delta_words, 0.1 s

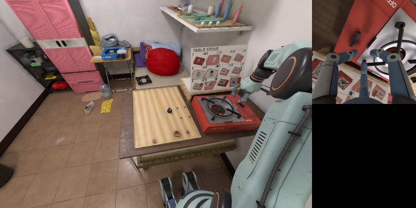R 520 457 465, 7 99 10, -99 8 -14, 35, tips 0 -26 147, 21 13 146, -22 12 147. Base. Camera 610, 0 74 67, 100 0 0

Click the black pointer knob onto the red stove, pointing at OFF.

R left 53 up 10 away 1 tipaway 9 tipright 3 open 1t500500500i500500500m499501500 B500500500
